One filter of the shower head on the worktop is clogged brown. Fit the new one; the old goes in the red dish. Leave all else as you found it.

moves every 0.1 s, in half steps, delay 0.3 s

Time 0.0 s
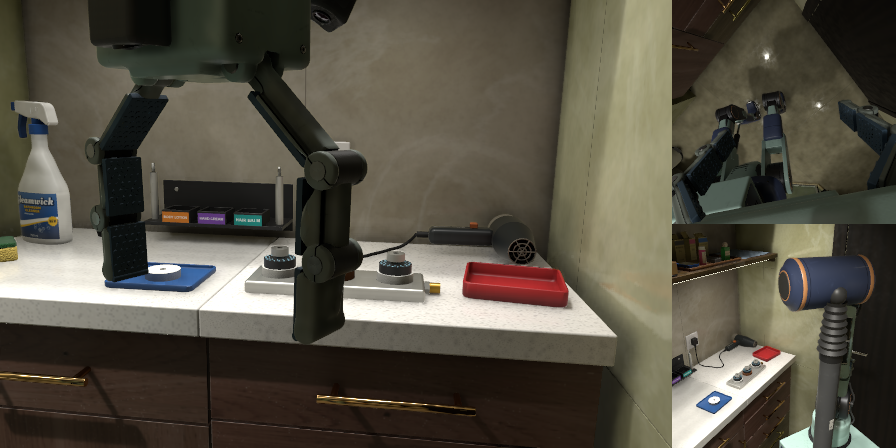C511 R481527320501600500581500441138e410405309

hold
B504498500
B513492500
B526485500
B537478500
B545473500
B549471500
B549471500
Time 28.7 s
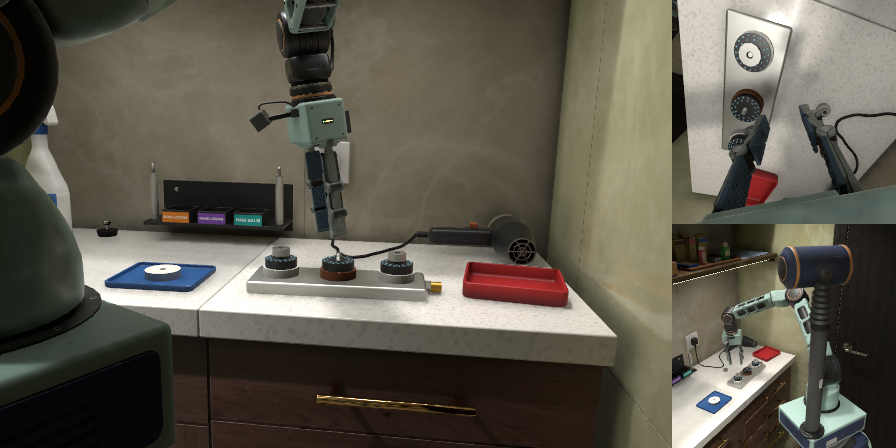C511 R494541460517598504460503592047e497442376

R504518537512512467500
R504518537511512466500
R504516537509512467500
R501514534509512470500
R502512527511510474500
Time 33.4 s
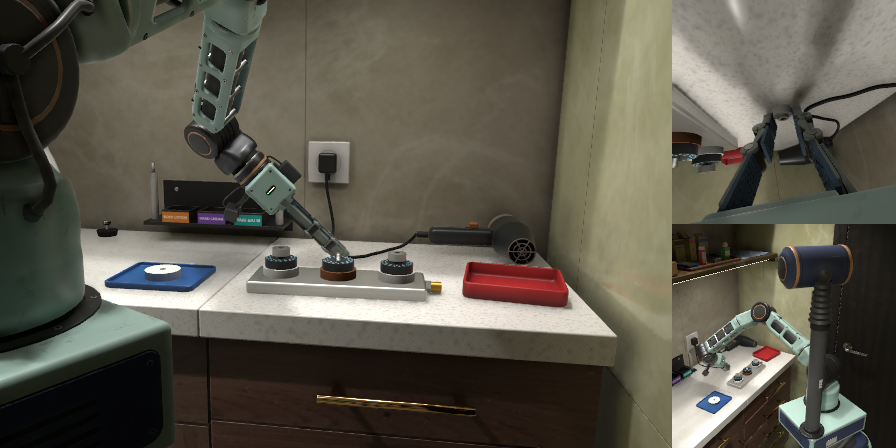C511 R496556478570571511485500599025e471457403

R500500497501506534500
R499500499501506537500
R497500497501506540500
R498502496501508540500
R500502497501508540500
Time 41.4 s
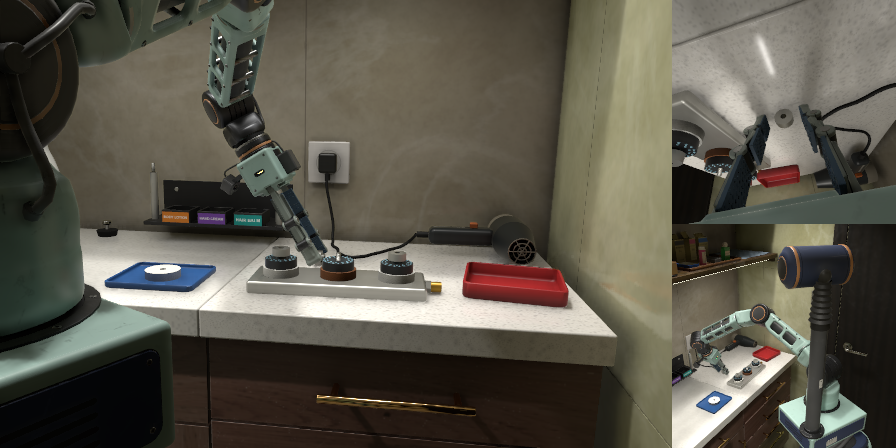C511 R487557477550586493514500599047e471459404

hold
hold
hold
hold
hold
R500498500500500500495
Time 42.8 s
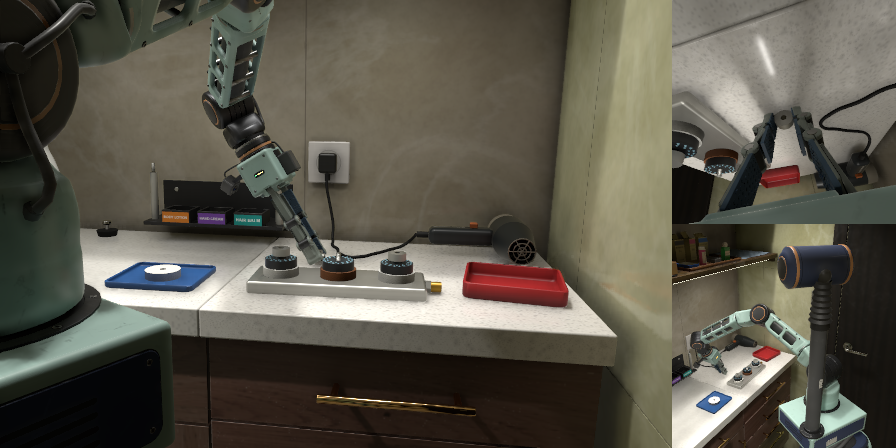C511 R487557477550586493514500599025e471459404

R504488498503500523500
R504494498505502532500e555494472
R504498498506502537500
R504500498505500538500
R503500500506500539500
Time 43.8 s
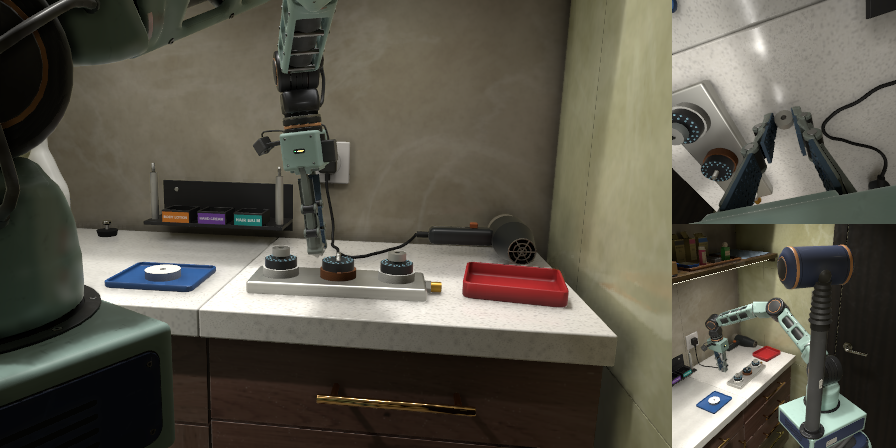C511 R489552477508600499515499599025e491458393

R504502498506502537500
R504502498505500538500
R504502498505500538500
R503502500506502539500
R501502499506502537500
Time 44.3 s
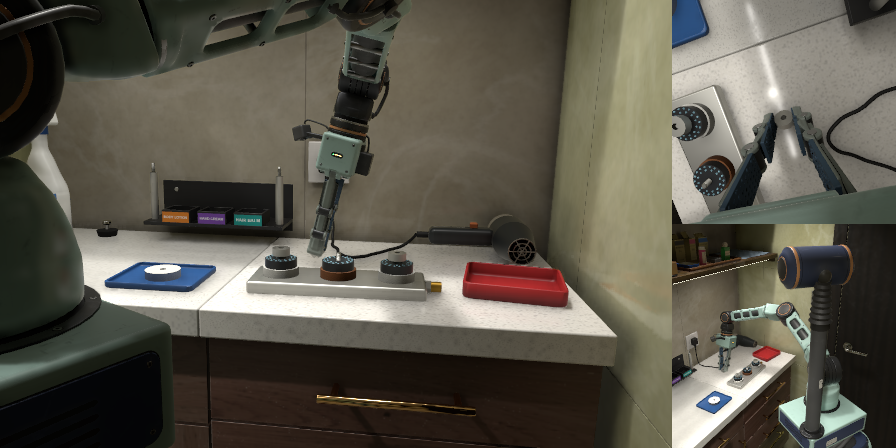C511 R490552477472596505517499599025e504467387

R501504499505502532500
R503506500503500525500
R504516498502500513500
R501524499
R500516500
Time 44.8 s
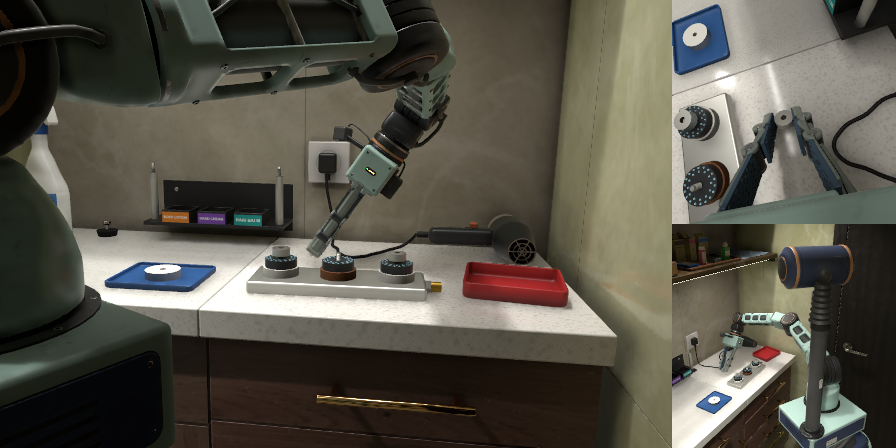C511 R491553477442580511518500598025e511482385

hold
hold
hold
R501504499
R501508499
R500500500
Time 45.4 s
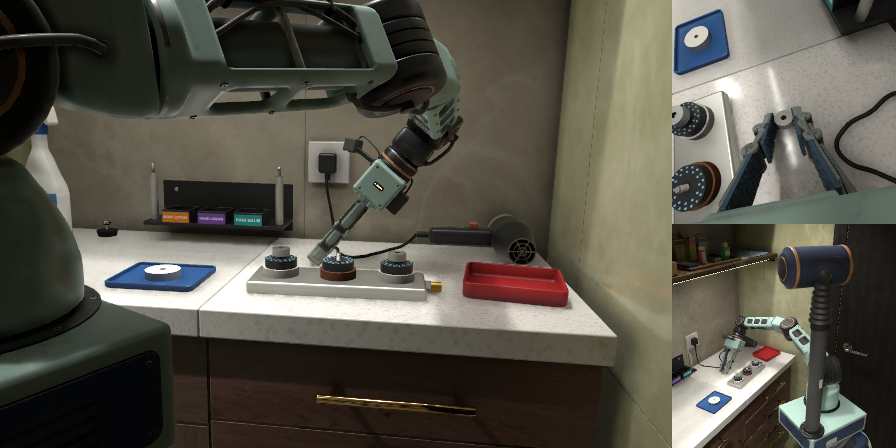C511 R492556476437577511518500598025e511487386

hold
hold
hold
hold
hold
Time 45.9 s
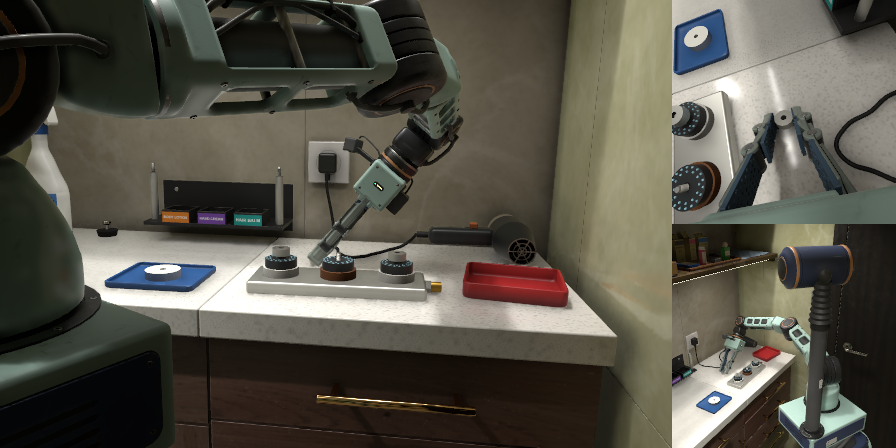C511 R492556476437577511518500598025e511487386

hold
R500500500501500501515
hold
R501500499500500500500
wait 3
R500480500
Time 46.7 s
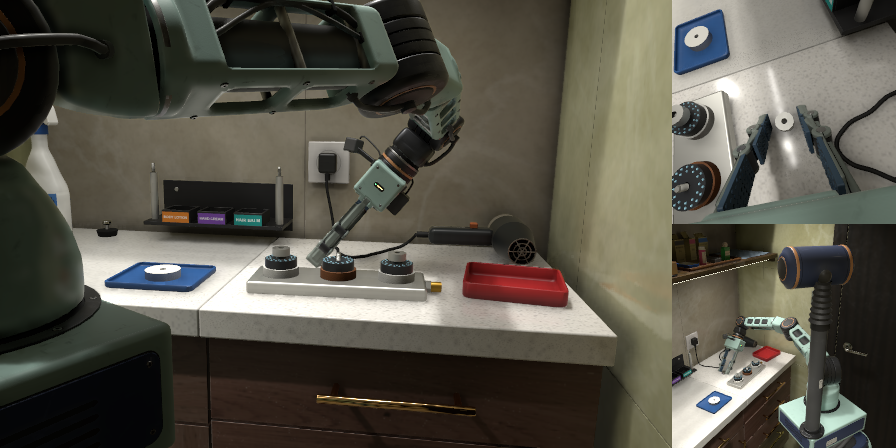C511 R492556476437577512518500598040e511487385

R500462500499500499524
R501466501496506490500
R501482501491514480500
R503486500490520473500
R503484497488522472500
R503484497487520471500
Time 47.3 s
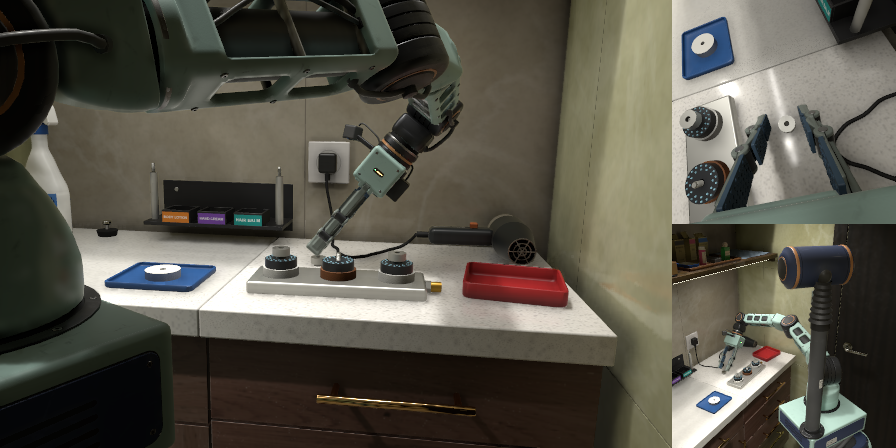C511 R492551476439579511519501598048e511483385

R503484497487520471500
R503484497488520469500
R506484494488522469500
R503486494487522471500
R504488493487520471500
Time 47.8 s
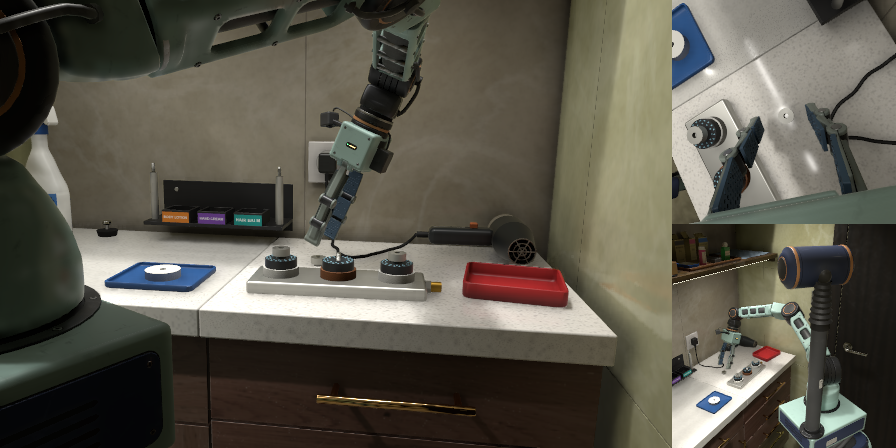C511 R493547476464593511539504592064e507465383

R503488491485522472500
R503488489488524475500
R504488487494530486500
R504486482498536496500
R505488477500538500500e502480483
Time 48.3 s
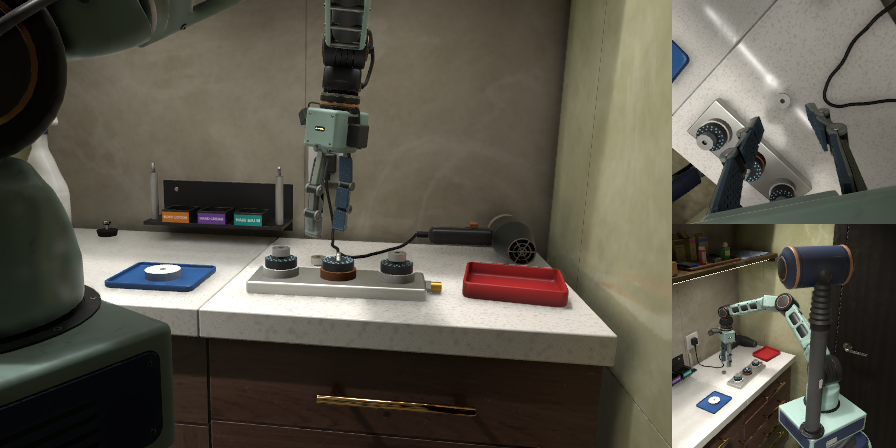C511 R494543474493600503558502581064e495452386

R502492474500538500500
R502494474500536500500
R505496472500538500500
R505498469500538500500
R504500467500538500500
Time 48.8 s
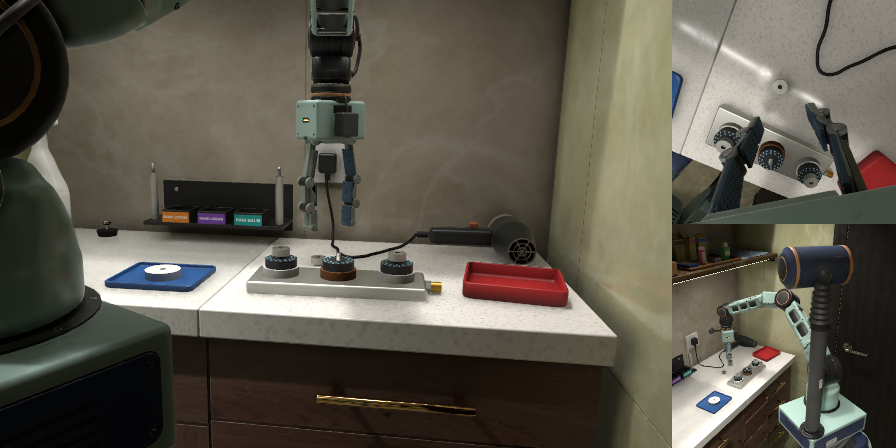C511 R495540469500600501581500558064e492445384

R504500467500538500500
R505500469500538500500
R505500469500538500500
R505500469499538501500
R504500470499538501500
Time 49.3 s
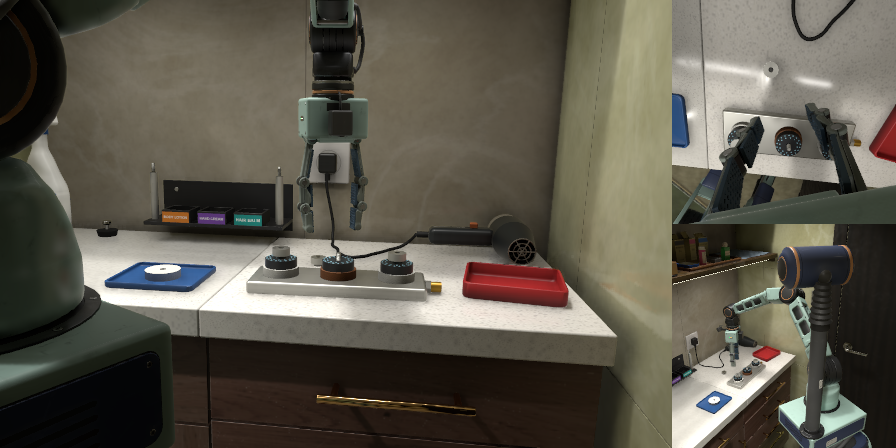C511 R496540460500600501597500525064e490438378

R504500470500538500500
R504500473500538500500
R504500476500538500500e495486487
R504502479499534499500e495488487
R502502480500530500500
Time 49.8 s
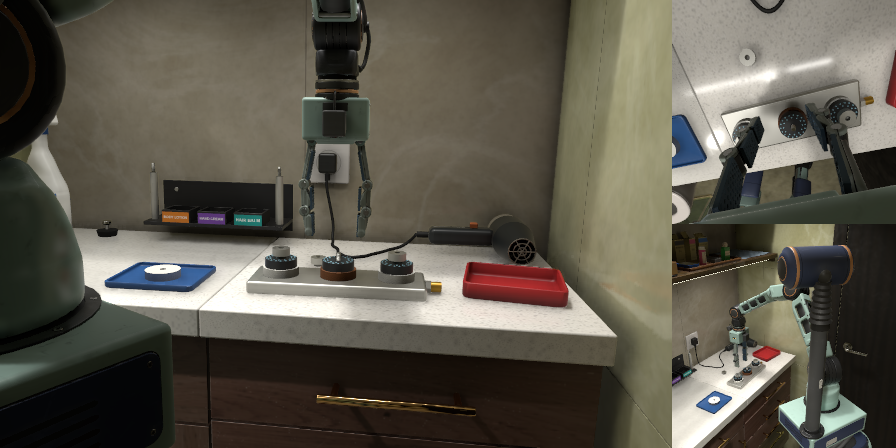C511 R497540452500600501599500489064e487432372

R501504482500522500500
R502506483500514500500
R501504490
hold
R500500500
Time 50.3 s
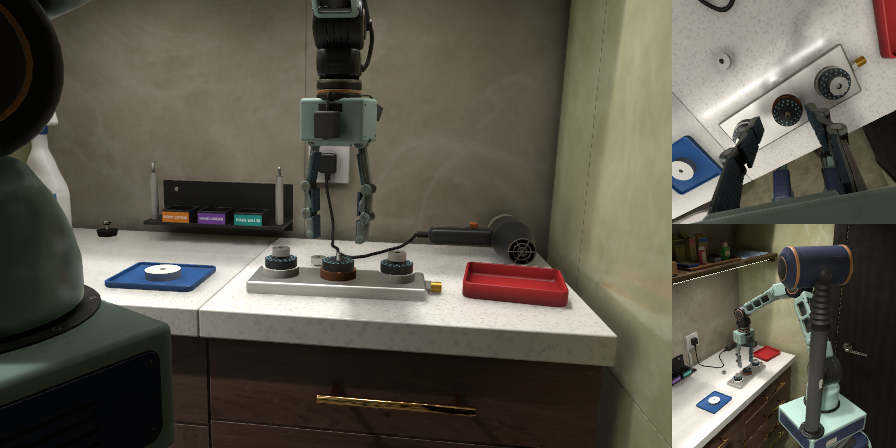C511 R498541446500600501591500459064e486428369

hold
R500502500
R501518501
R501534501
R501538501
R500530500
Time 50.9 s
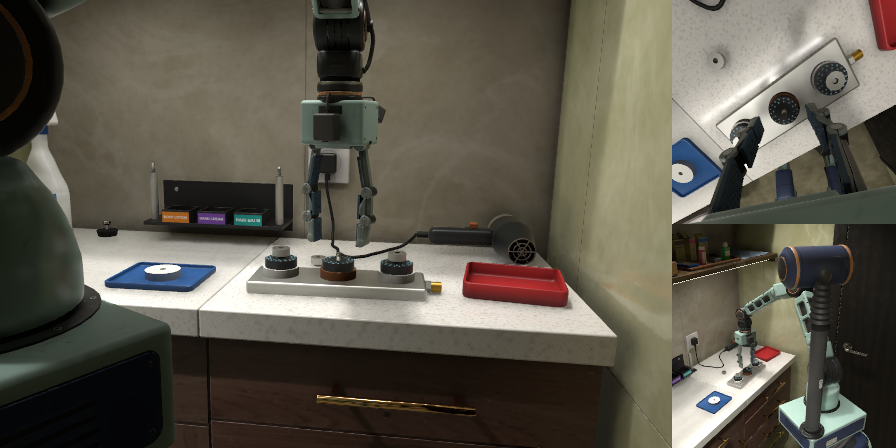C511 R498542444500600501590500457064e486428368

R500518500
R500510500
R500504500
hold
R500500500500500500479
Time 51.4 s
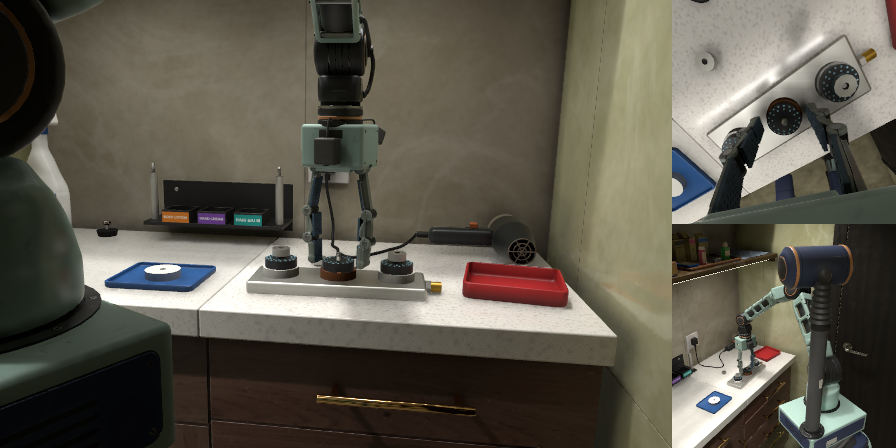C511 R498550445500600501590500457064e487431371

hold
hold
hold
hold
hold
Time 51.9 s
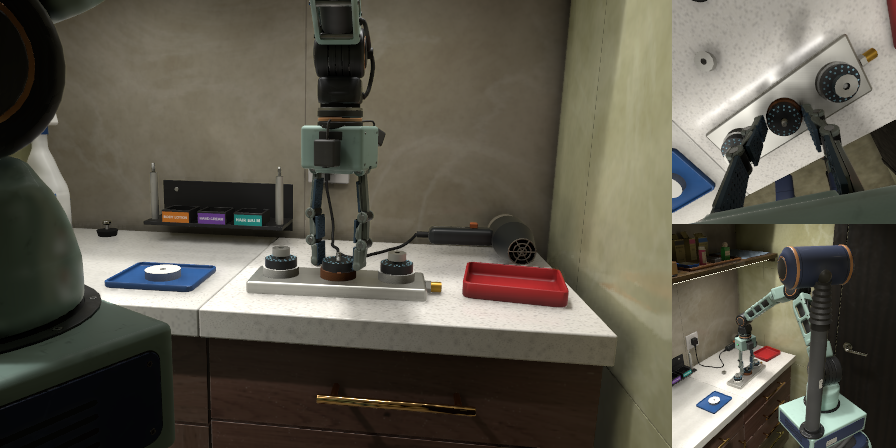C511 R498550445500600501590500457047e487431372

R500490500500500500497
R500480500
R500464500
R502456504
R513458527
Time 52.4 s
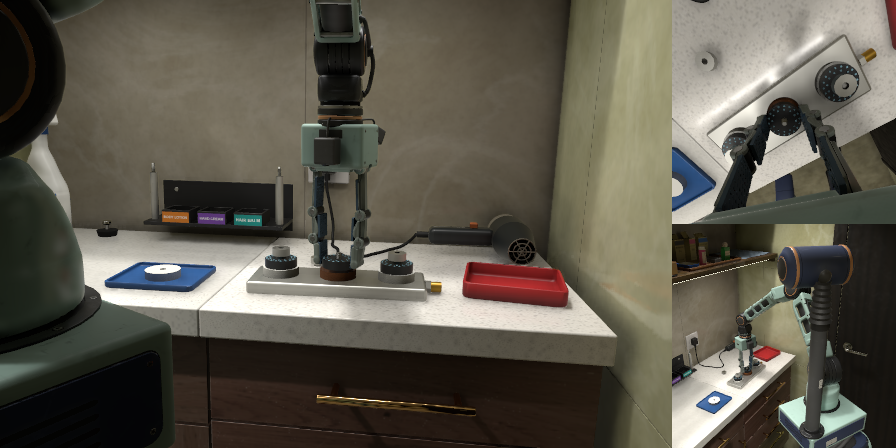C511 R498549445500600501590500457045e487431371

R527468553
R537484574
R543500585
R541526584
R534552569
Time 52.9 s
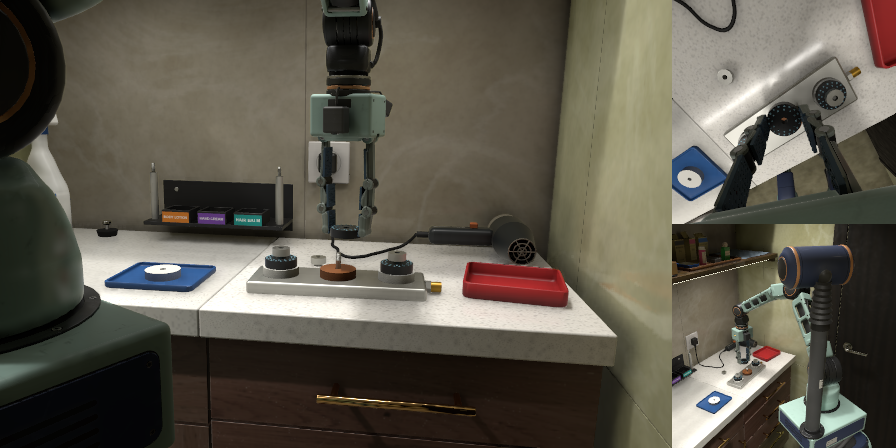C511 R502539452500600501590500457045e487431372

R521568542
R507570518e513542521
R502556504e511524508
R500540500e507514504
R500522500
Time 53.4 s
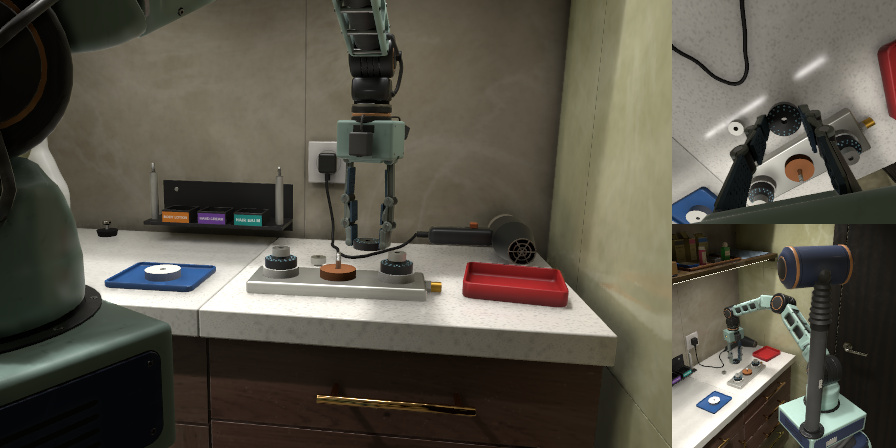C511 R511550470499600500590500457045e491450388

R500510497
R500504500
R500500500500500500514
hold
R500500500
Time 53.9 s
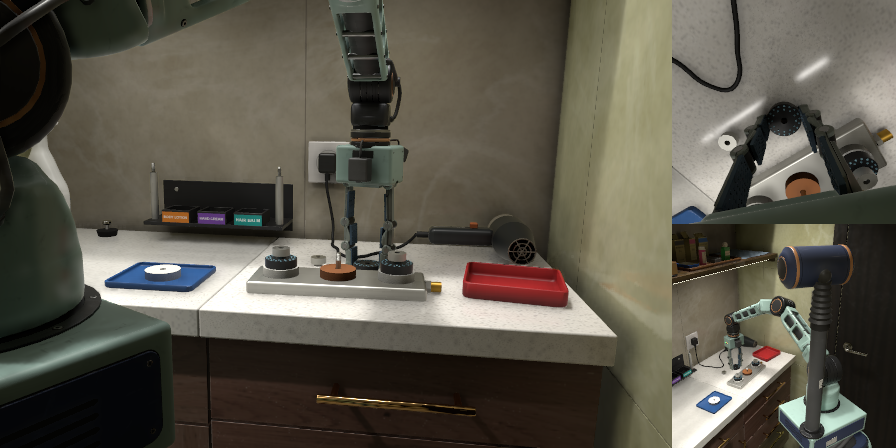C511 R511558470500600501590500457045e493454390

hold
hold
hold
R500482500
R499462499500500500510
R496436493
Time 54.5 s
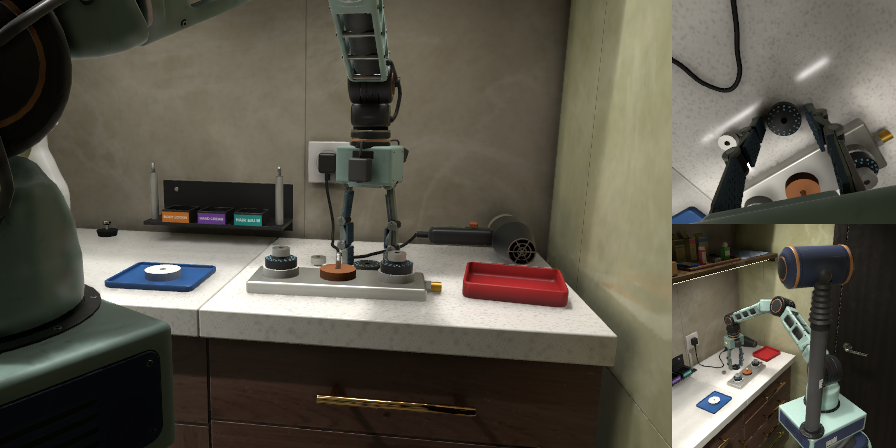C511 R511558470500600500590500457059e493455390

R490424479
R475436448
R462462419
R456484410
R457496417e483442440
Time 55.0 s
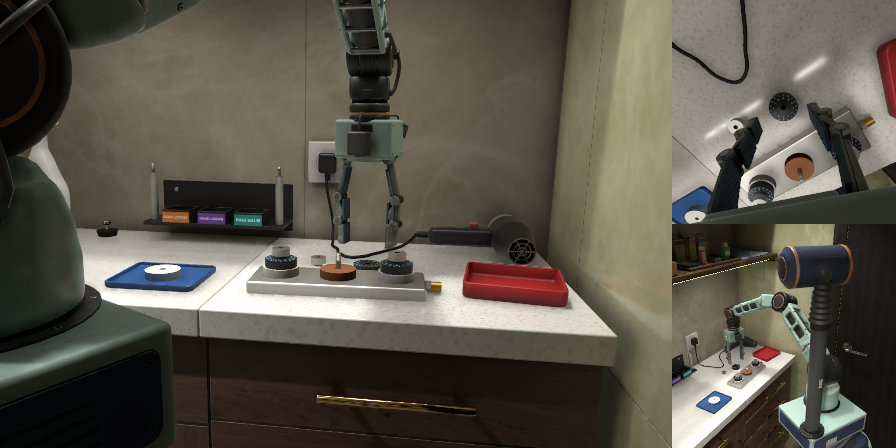C511 R510546468500600501590500457069e491447386

R469504437e489462456
R482506461e494482477
R493506485e498494493
R497502497e501500501
Re503502503
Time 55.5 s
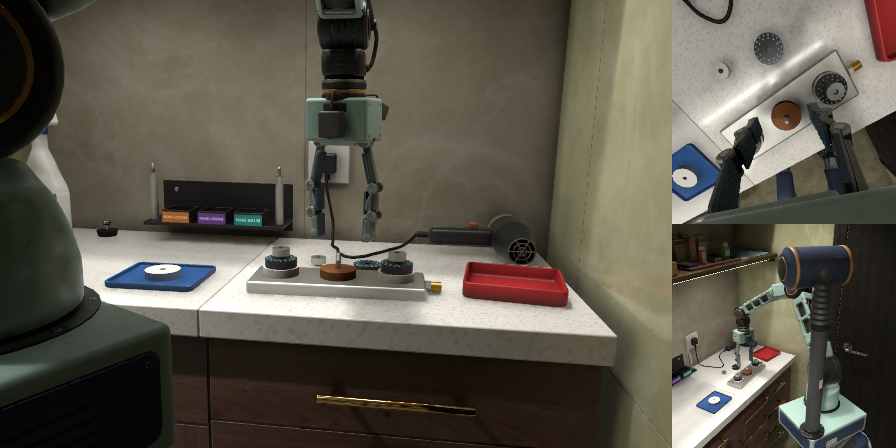C511 R499541447501600501590500457069e486429370

hold
R500502500
R500510500
R500520500
R500534500
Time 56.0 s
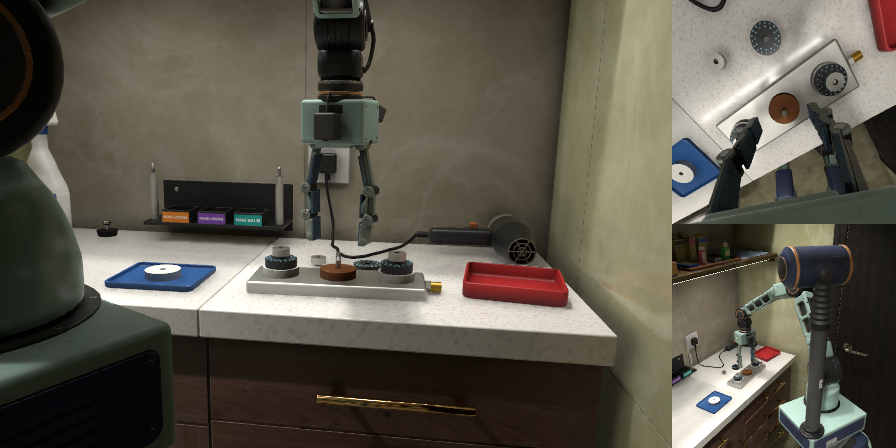C511 R498541445500600500590500457069e486428369

R499542501
R500542500
R500532500
R500518500
R500510500
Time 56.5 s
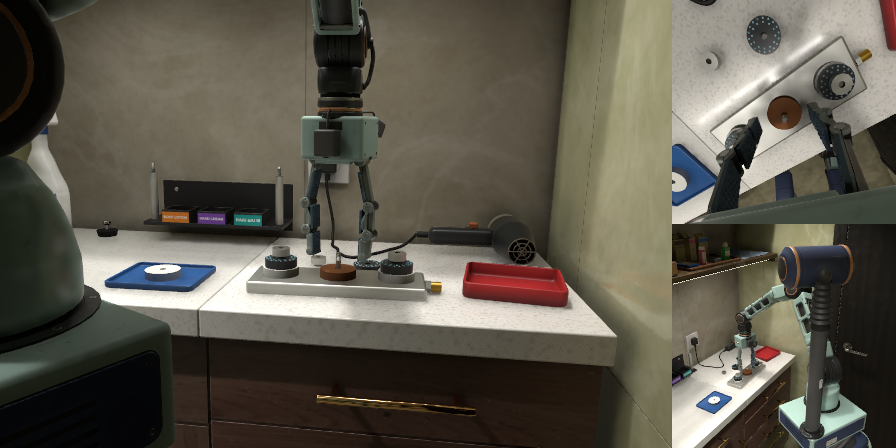C511 R498548445500600500590500457069e487430371

hold
hold
R500500500500500500480
hold
hold
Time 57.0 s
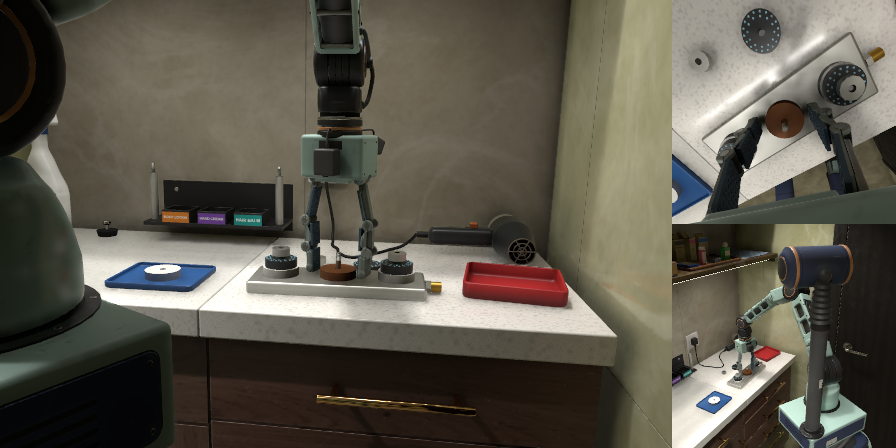C511 R498553445500600500590500457069e488432373

hold
hold
hold
R500486500500500500497
R499470499
R499446501
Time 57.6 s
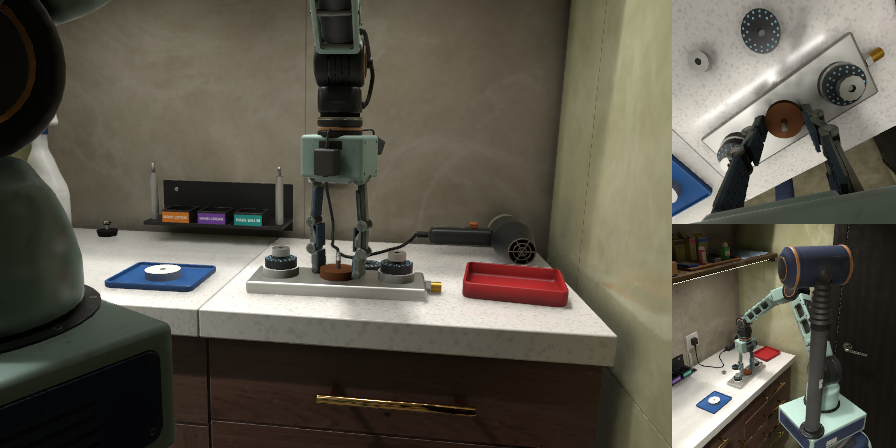C511 R498553445500600500590500457051e488432373

R504432501
R530426501
R562440499
R590470498
R603506499e548538502
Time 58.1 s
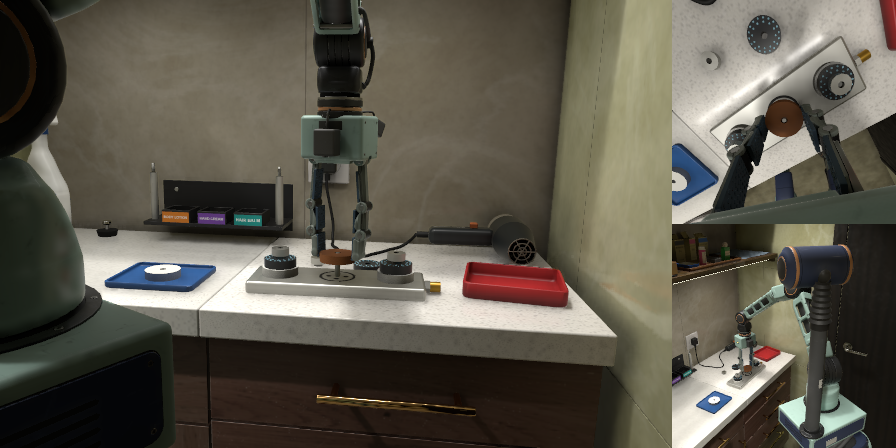C511 R498545445500600500590500457051e486429370

R610512501e554546505
R613506500
R613500500
R610502501
R610502501
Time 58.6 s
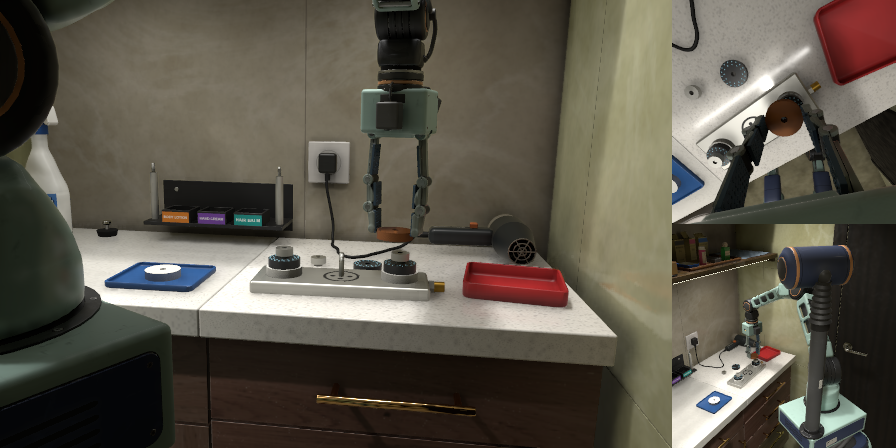C511 R522537445500600500590500457051e495434368

R606506502
R593522501
R575540503
R544542503
R517532502
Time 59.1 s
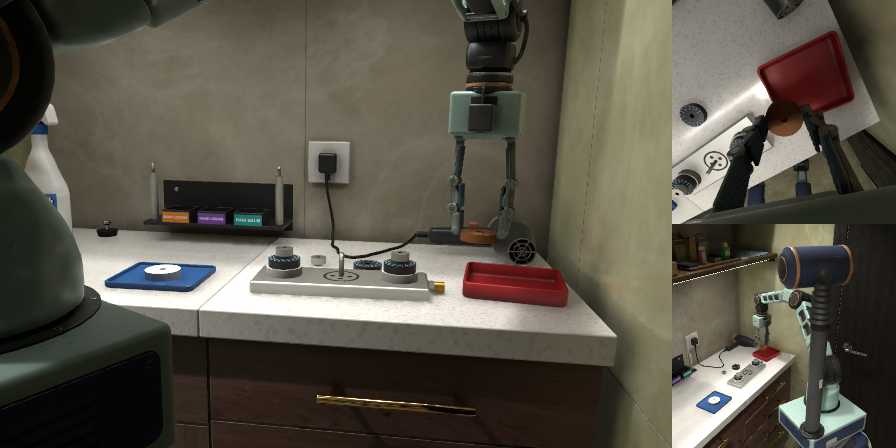C511 R553538446500600500590501457051e506451373

R504514501
hold
R500500500
hold
R500502500
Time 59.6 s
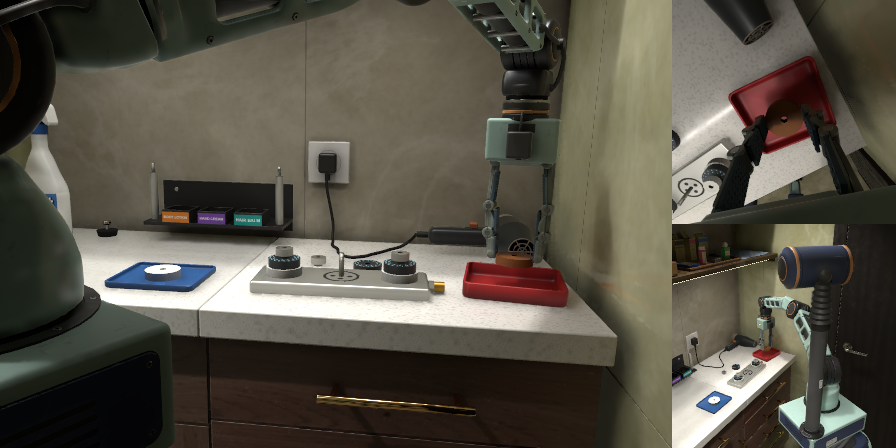C511 R564547446500600500590500457051e511463377

R500510500
R501522499
R501542499
R500552500
R499538501
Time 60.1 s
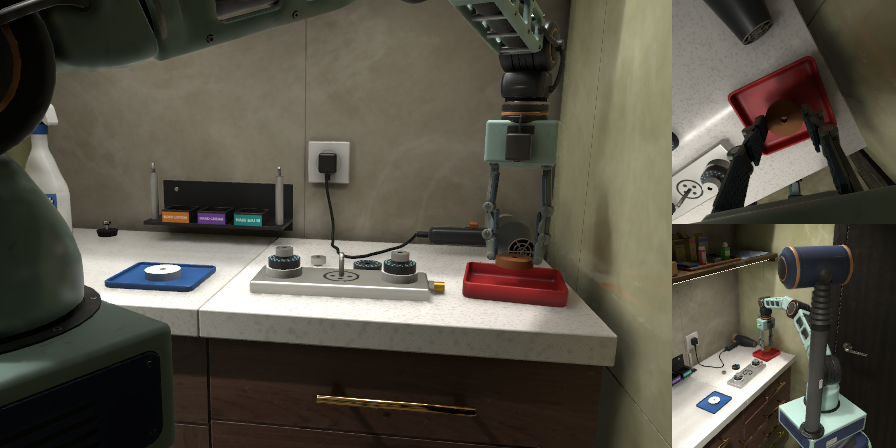C511 R564547446501600501590500457051e511463377

R499516501
hold
R500506500500500500512
hold
hold
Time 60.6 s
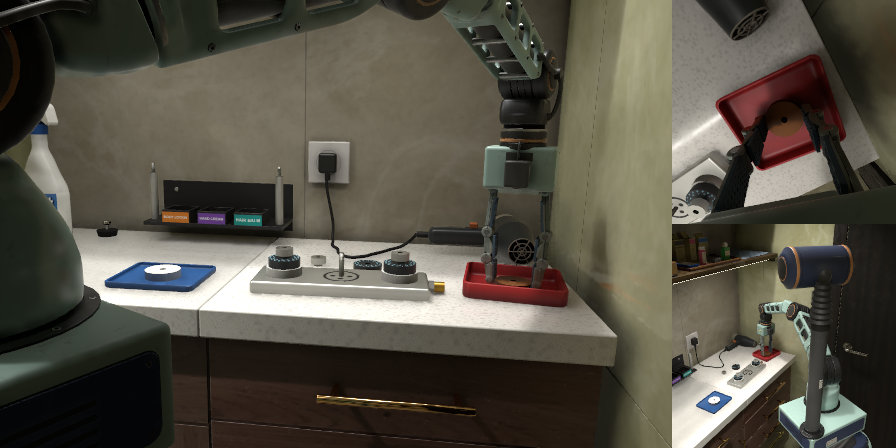C511 R564556446501600501590500457051e512466377

hold
hold
hold
hold
R500492500
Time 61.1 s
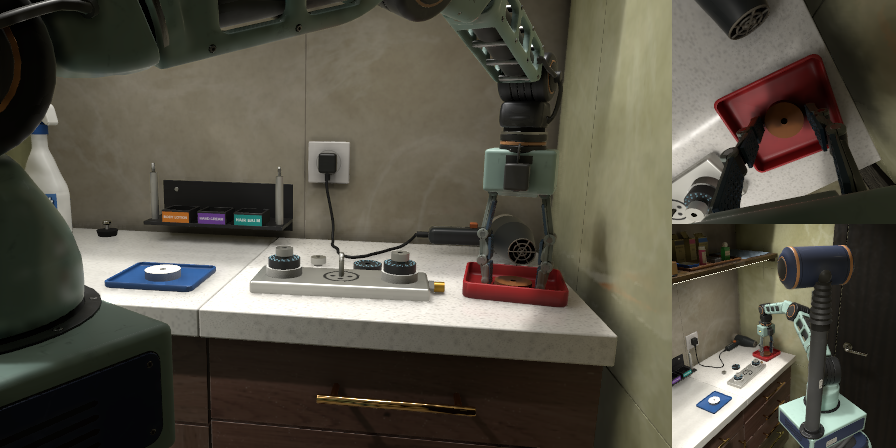C511 R564557446501600501590500457063e512466377

R500484500
R500470500
R496458502500500500507
R483442503
R465434502
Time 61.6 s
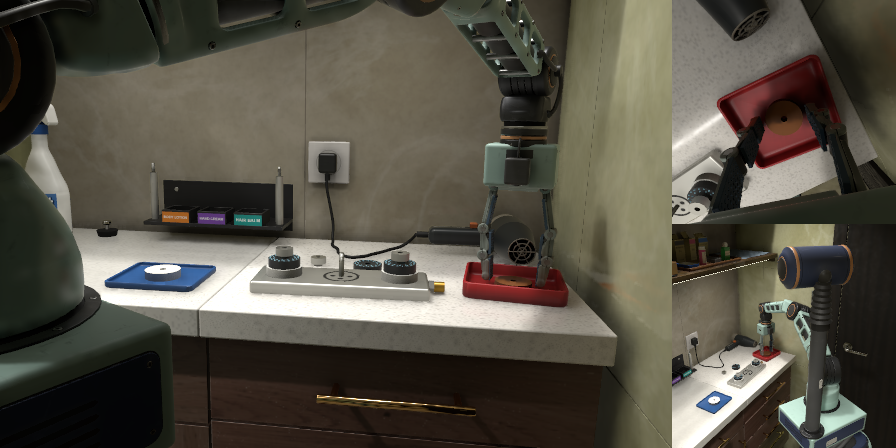C511 R564554446501600501590500457063e512465377

R432452501e477432478
R405478503e471428475
R393492505e464434482
R388496507
R391500506
